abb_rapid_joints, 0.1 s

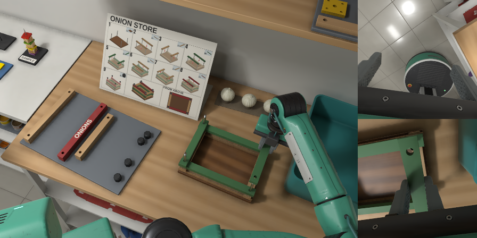R joints 101 118 -89 111 -89 100 42, 269 -670 147, 3 3 -100, -75 -66 -4, 23. L joints 100 42 -90 88 97 -97 46, 645 251 212, 0 0 -100, 0 -100 0, 110. Torso joints 616. Base. Camera -114 -180 1060, 52 -25 -81, -40 -91 2
T_ROB_R: MoveAbsJ [101.0,118.0,-89.5,111.2,-89.1,100.1,42.2], vmax, fine, tool0;
T_ROB_R: g_MoveTo 22.9;
T_ROB_L: MoveAbsJ [100.4,42.1,-90.0,87.9,97.5,-97.2,46.3], vmax, fine, tool0;
T_ROB_L: g_MoveTo 110.0;
Set_torso [616.1];
Set_base [0.0,0.0,0.0];

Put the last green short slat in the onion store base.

T_ROB_R: MoveAbsJ [100.8,118.3,-90.0,111.4,-89.2,99.5,42.0], vmax, fine, tool0;
T_ROB_R: g_MoveTo 0.0;
Set_base [0.0,-0.2,0.0];
